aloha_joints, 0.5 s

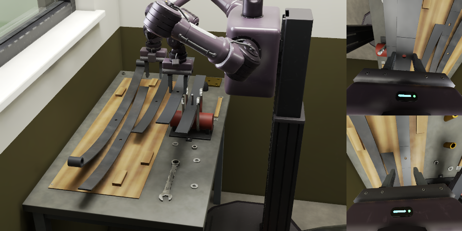R joints 119 42 -122 108 -72 16 63, 467 -203 149, 0 0 -100, -100 0 0, 50. L joints 126 23 -104 131 -69 25 108, 315 46 205, 0 1 -100, 100 1 0, 45. Torso joints 691. Base. Camera 17 1663 988, 17 -86 -48, -98 -19 -1
[2.193, 0.400, -1.818, 2.279, -1.211, 0.436, 1.889, 0.41, 2.073, 0.737, -2.135, 1.891, -1.253, 0.274, 1.096, 0.45, 0.691, 0.000, 0.000, 0.000]

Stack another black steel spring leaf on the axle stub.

[2.163, 0.208, -1.708, 2.283, -1.172, 0.427, 2.114, 0.32, 2.070, 0.735, -2.136, 1.890, -1.250, 0.272, 1.097, 0.45, 0.693, 0.000, 0.000, 0.000]
